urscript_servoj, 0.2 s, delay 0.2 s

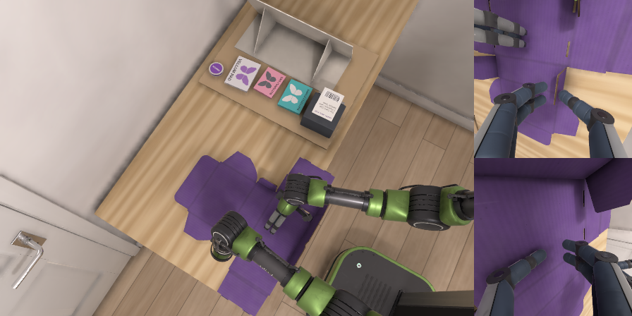R joints -17 21 61 -2 -82 -65, 572 9 826, 9 60 -79, 10 78 61, 24, tips 0 -19 143, 12 23 147, -12 23 147. L joints -8 36 50 -20 -88 -82, 661 126 887, -1 -34 -94, 2 94 -34, 18, tips 0 17 146, 12 -17 147, -12 -17 147. Torso joints 725. Base. Camera 556 267 2144, 17 -29 -94, -86 -50 0
servoj([-0.3027, 0.3652, 1.0644, -0.0409, -1.4375, -1.1276]) # right
rq_move(206) # right
set_thumb([0.000, -0.019, 0.143]) # right
set_index([0.012, 0.023, 0.147]) # right
set_middle([-0.012, 0.023, 0.147]) # right
servoj([-0.1466, 0.6233, 0.8697, -0.3497, -1.5389, -1.4280]) # left
rq_move(220) # left
set_thumb([0.000, 0.017, 0.146]) # left
set_index([0.012, -0.017, 0.147]) # left
set_middle([-0.012, -0.017, 0.147]) # left
set_torso([0.725])
set_base([0.000, 0.000, 0.0000])

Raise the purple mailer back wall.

servoj([-0.3028, 0.3698, 1.0085, -0.0341, -1.3946, -1.1270]) # right
rq_move(129) # right
set_thumb([0.000, -0.057, 0.147]) # right
servoj([-0.1483, 0.6717, 0.6790, -0.3540, -1.4064, -1.3753]) # left
rq_move(255) # left
set_thumb([0.000, 0.008, 0.146]) # left
set_index([0.012, -0.007, 0.147]) # left
set_middle([-0.012, -0.009, 0.147]) # left
set_torso([0.724])
set_base([0.000, 0.000, -0.0002])
